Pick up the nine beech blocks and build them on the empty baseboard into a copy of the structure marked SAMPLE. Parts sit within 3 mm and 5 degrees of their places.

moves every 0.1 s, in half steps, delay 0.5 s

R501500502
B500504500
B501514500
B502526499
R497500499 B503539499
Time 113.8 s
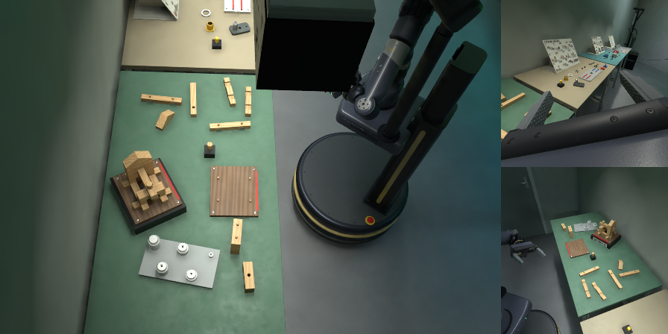C559 R588820553451507587578461548110e650765560

B504549499
B505556499
B505560498
B505562498
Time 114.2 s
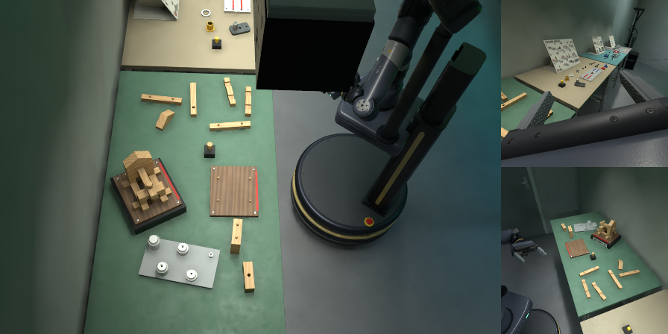C559 R586820550451507587578461548110e648765558

B505559499
B504554499
B504546499
B503535499
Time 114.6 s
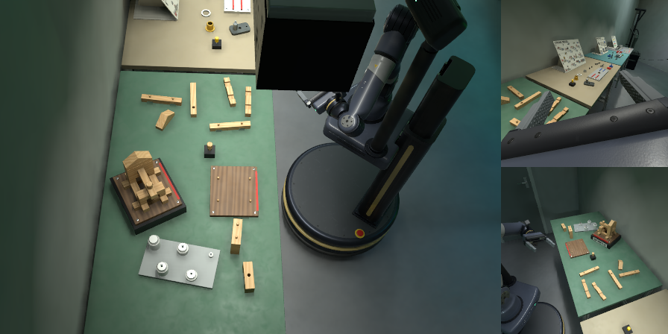C559 R571820533451507587579460548110e635765543

B502523499
B501510500
hold
B500501500
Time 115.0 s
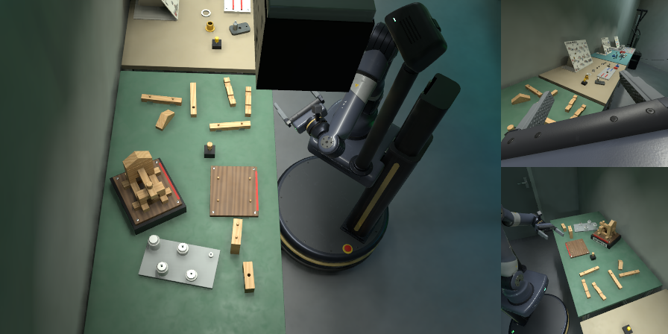C559 R555821514452507587579460547110e619765523

hold
B500503500
B500504500
B500505500
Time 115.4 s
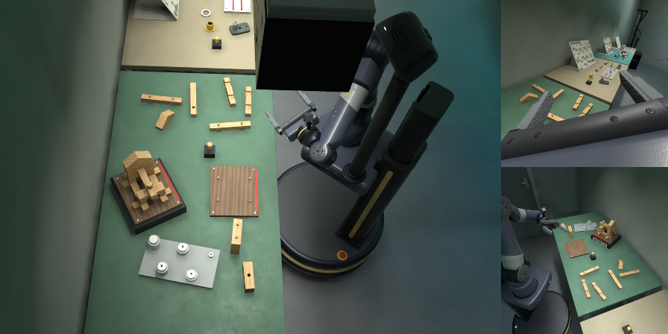C559 R550820508452507587579460547110e612765515

B501506500
B501507500
B501507500
B500507499
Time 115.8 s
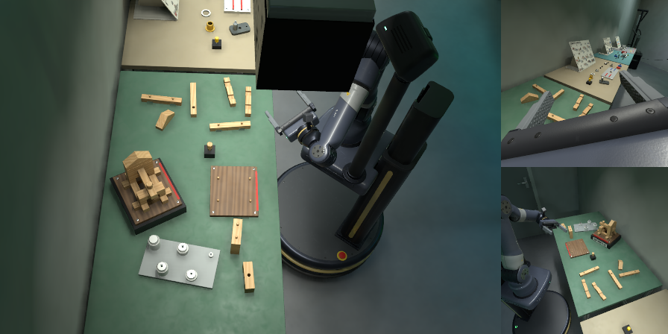C559 R549820507452507587579460547110e611765514

B500508499
B501509500
B501510500
B501510500
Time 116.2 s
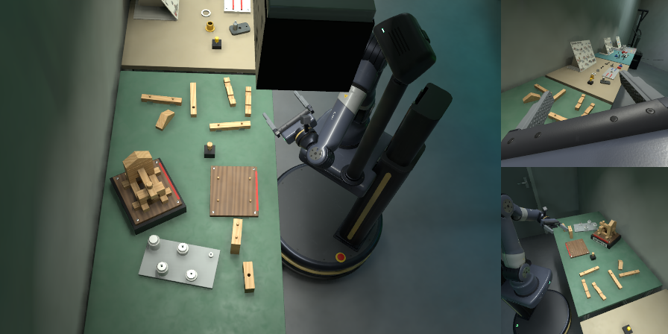C559 R547820505452507587579460547110e609765512

B501510500
B501510500
B501511500
B501511500
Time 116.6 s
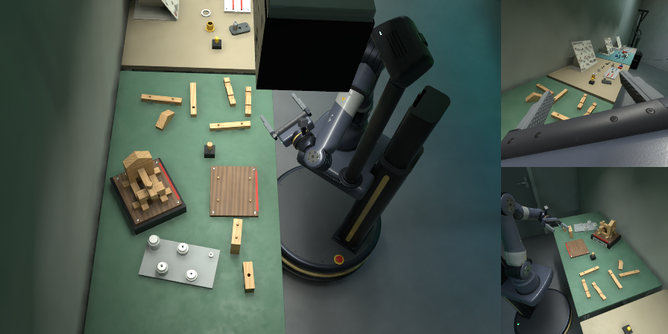C559 R545820502452507587579460547110e607765509

B501511499
B500510499
B500510500
B501510500
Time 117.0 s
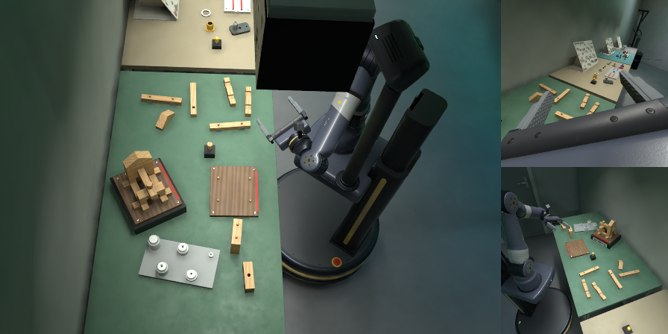C559 R542820499452507587579460547110e604765506

B501510500
B501509500
B501509500
B501509500
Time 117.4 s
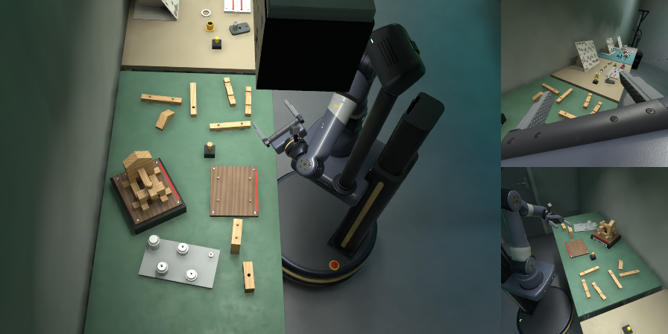C559 R539820495452507587579460547110e601765502

B500508500
B500507499
B501506499
B501505500
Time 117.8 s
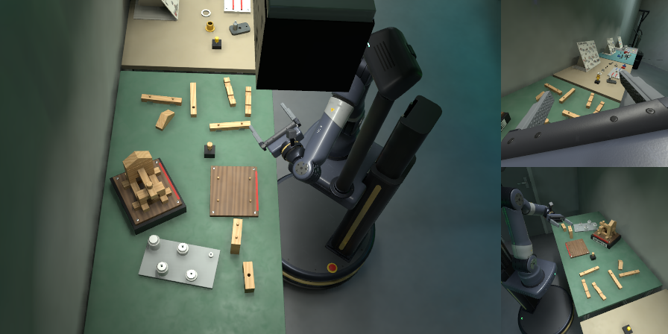C559 R536820492452507587579460547110e598765499

B500505500
B500504500
B500503500
B500502500
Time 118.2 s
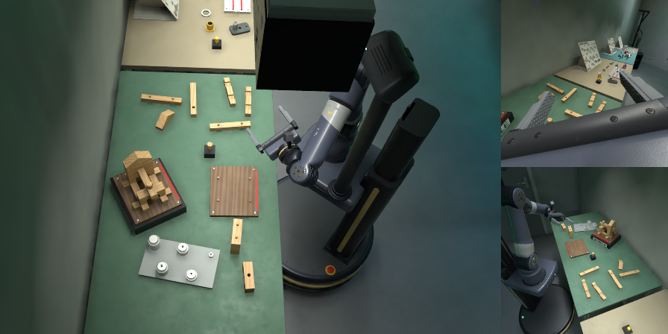C559 R534820490452507587579460547110e596765496

hold
hold
hold
hold
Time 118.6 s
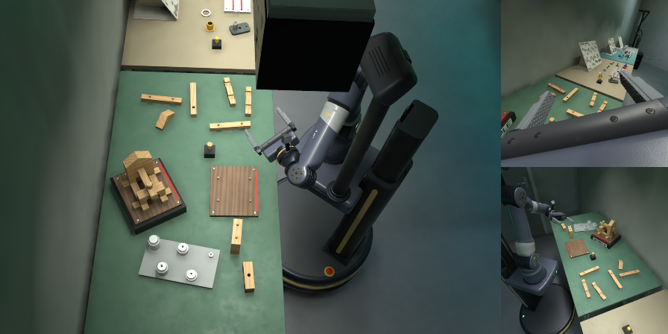C559 R533820488452507587579460547110e595765495

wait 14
R496494520494502502460
R490492539489504504460
R482498562484506503460
R477510579482508502460
R475522592480510502461
R474532597480510502500
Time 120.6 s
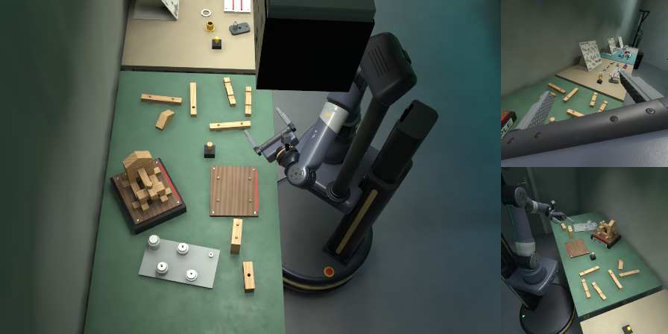C559 R533820488452508587579461547110e594765494

R474538597479508500500
R474544595477510501500
R476550594476510504500
R476554590476510504500
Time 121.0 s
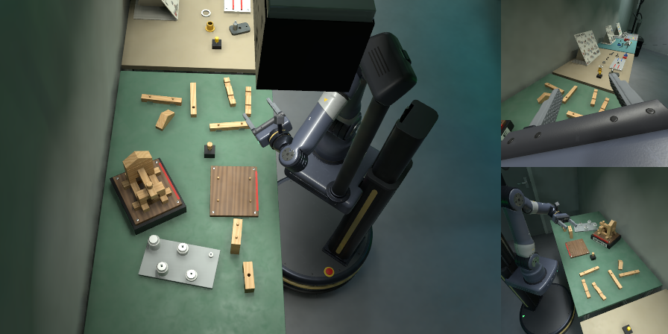C559 R528821503457518588583468547074e597763503

R476556590476510504500
R478560587476512504500
R479564585474512504500
R480568580475510506500
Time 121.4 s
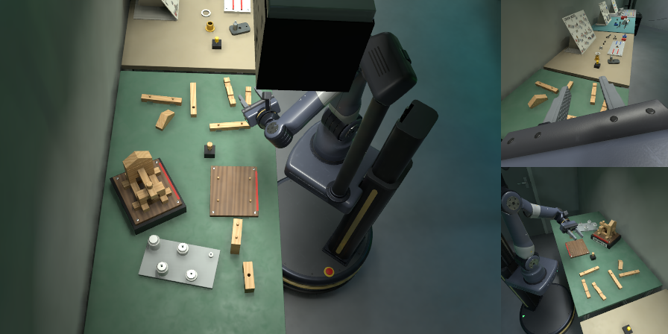C559 R522830523463531588587477544049e599762510

R480572580477512505500
R480576576476512504500
R483580571476510504500
R484582566476510504500
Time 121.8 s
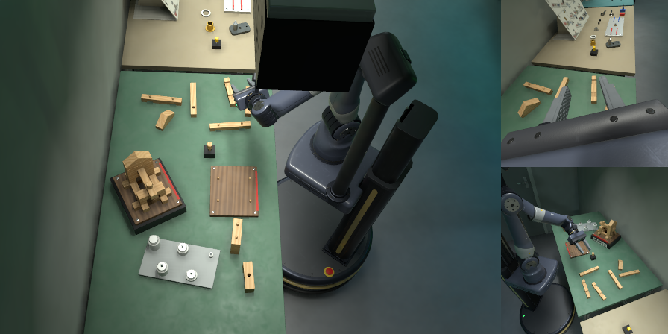C559 R517843542470546584591487540049e597763512

R486586561477510501500
R488588554479510500500
R491582543482508497500
R495570529488506495500
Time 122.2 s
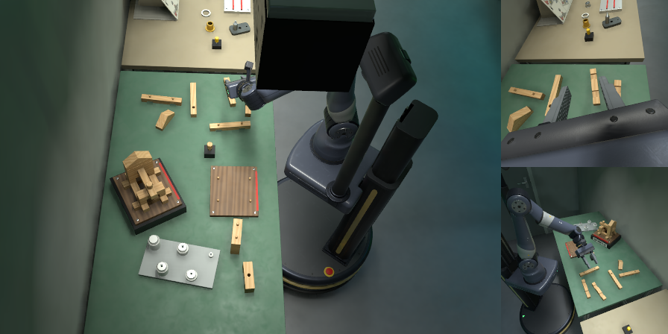C559 R512859559475560576594497533049e587764514

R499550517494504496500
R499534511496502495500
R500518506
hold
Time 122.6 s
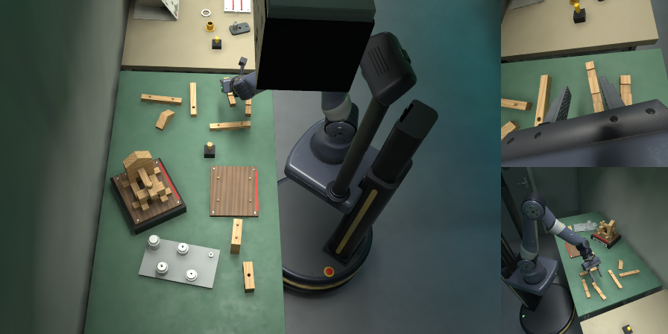C559 R509877572481571567597502525049e573769521

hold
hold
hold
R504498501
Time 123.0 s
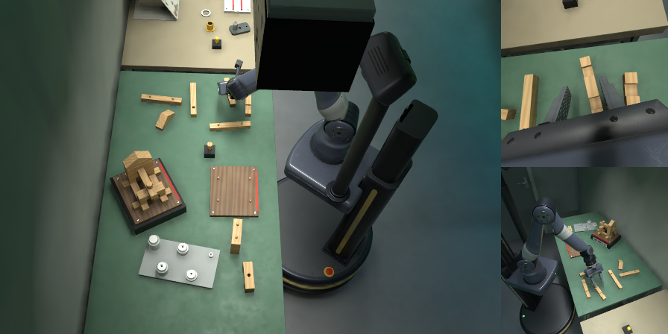C559 R508888575485575564597500522049e563774526

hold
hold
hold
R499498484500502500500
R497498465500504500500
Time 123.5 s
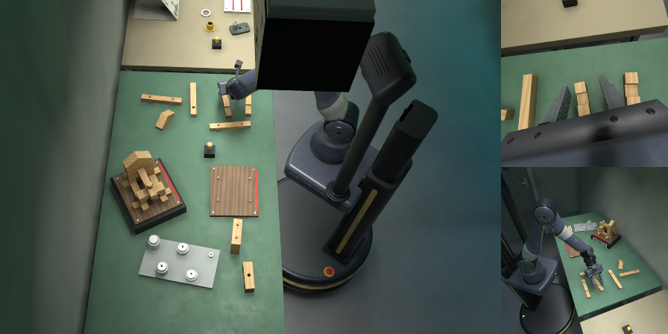C559 R508888575485575564597500523049e562774526

R495500451501506502500
R495506447501506502500
R494524462500504500500
R495542485
R498546501498502501500
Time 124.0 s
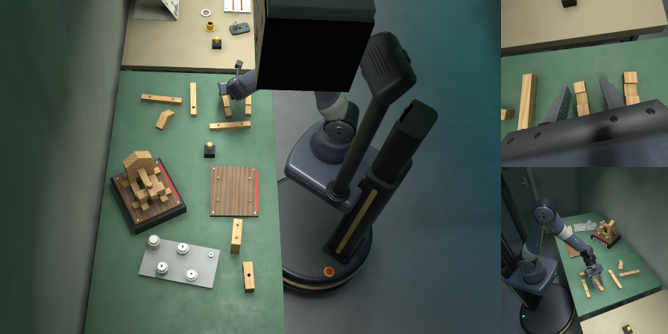C559 R508888574486575564598500522049e562774525

R501540508
R501530510
R501520508
R501510504
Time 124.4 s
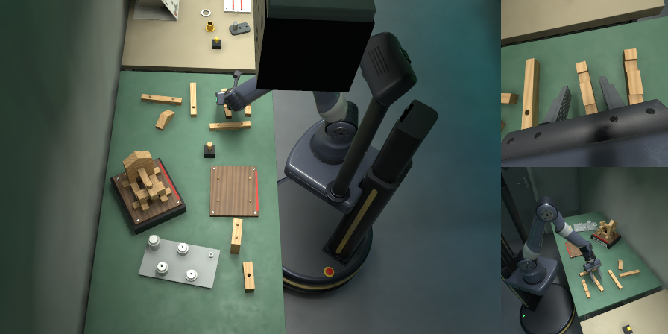C559 R507890564488575565598500518049e559776520

hold
hold
R502498499500500500461
hold
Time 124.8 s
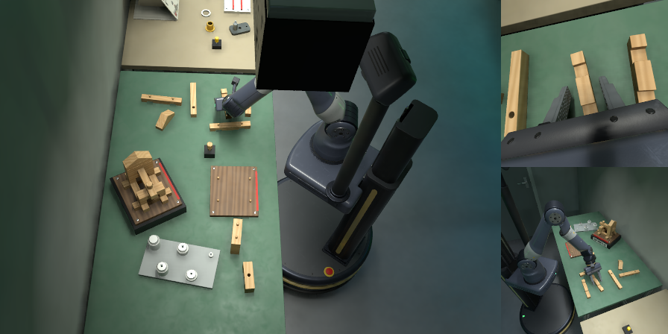C559 R506899565488575565598500517049e552781522

hold
hold
hold
hold
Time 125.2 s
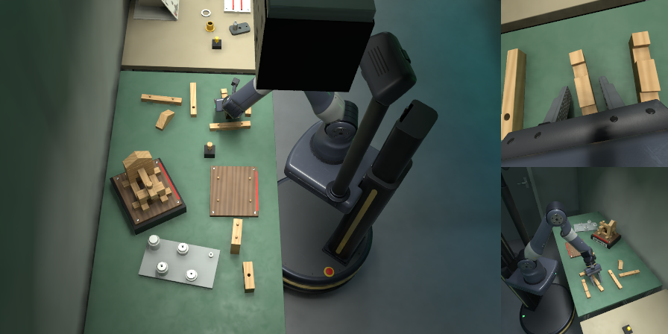C559 R506900565488575565598500517049e551781522

R501496502
R501486502
R503470501
R503454501
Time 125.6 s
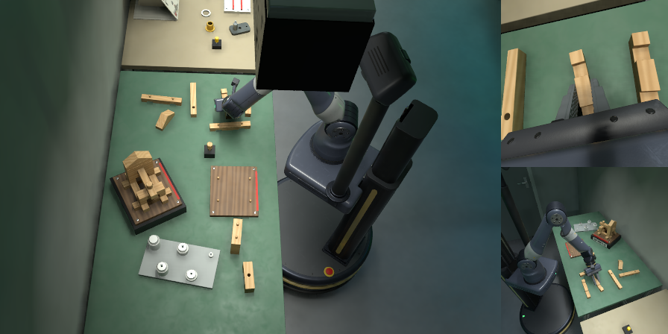C559 R506900565488575565598500517022e551781522

R503448501
R503466501
R502488499
hold
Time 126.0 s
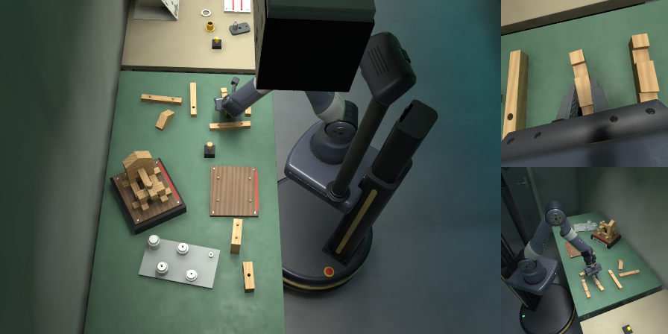C559 R506898565488575565598500517022e551781522

hold
R498484488501494504500
R493470471502488506500
R488462449501482508500
